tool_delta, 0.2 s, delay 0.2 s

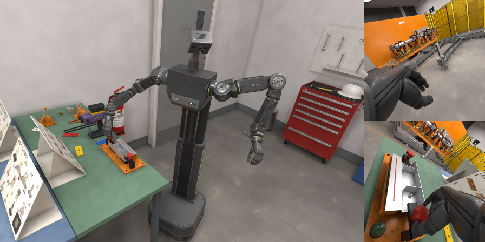R -414 909 1320, 0 100 0, 4 0 -100, 29, tips 13 11 104, 12 67 105, 6 37 62, -8 34 56, -18 33 50. L 475 785 1010, -31 91 -26, -21 20 96, 18, tips 12 -24 105, 17 -55 105, 3 -54 105, -10 -55 102, -23 -56 92. Base. Camera 1009, 5 49 87, 99 -10 0

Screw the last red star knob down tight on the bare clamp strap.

R500500500500500500488t500508500i500492500m500500500r500500500l501500501 L499500500500500500501t500500500i500500501r500500500l500500500 B500500500
